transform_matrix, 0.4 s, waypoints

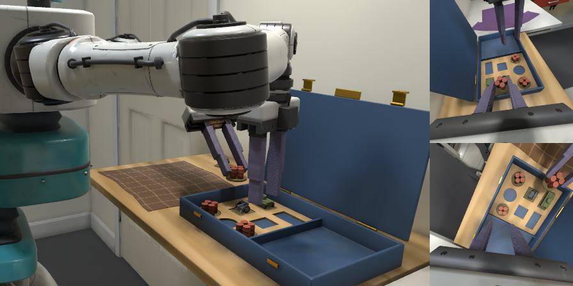R 381 -321 103, 0 0 -100, 92 39 0, 48. L 434 -136 90, 3 -72 -69, -100 -2 -2, 34. Base. Camera -63 -913 364, 48 84 -23, 87 -49 3
right matrix: -0.391 0.920 -0.001 0.381 0.920 0.391 0.004 -0.321 0.005 0.000 -1.000 0.103; gripper: 0.048
left matrix: -0.004 -1.000 0.031 0.434 -0.695 -0.020 -0.718 -0.136 0.719 -0.024 -0.695 0.090; gripper: 0.034
base: 0.000 0.000 0.000

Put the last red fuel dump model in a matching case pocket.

right matrix: -0.391 0.920 -0.001 0.381 0.920 0.391 0.005 -0.321 0.004 0.001 -1.000 0.103
left matrix: -0.066 -0.997 -0.036 0.367 -0.694 0.072 -0.716 -0.213 0.717 -0.022 -0.697 0.082; gripper: 0.001
